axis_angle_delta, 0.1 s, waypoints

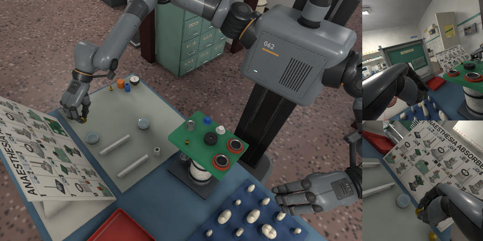R 631 -464 75, 4 1 -100, 98 18 4, 0, tips 16 39 123, 25 59 124, 6 51 124, -13 42 60. L 530 177 235, 23 -53 -82, -84 32 -44, 0, tips 16 -38 123, 24 -49 124, 6 -50 124, -13 -51 121. Base. Camera 849 101 723, -53 -35 -77, -62 78 7

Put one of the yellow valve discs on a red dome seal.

right position: -1.1 5.6 3.2; rotation: 0.20 0.59 0.78 0.1; thumb: 0.1 0.4 -0.1; index: 0.0 -0.3 -0.1; middle: 0.0 0.0 0.0; ring: 0.0 0.0 -0.1
left position: 0.0 0.1 0.1; rotation: -0.27 -0.42 0.86 0.1; thumb: 0.0 -0.3 -0.1; index: 0.0 -0.3 0.0; middle: 0.0 0.0 -0.1; ring: -0.1 -0.1 0.0
base: 0.0 0.0 0.0
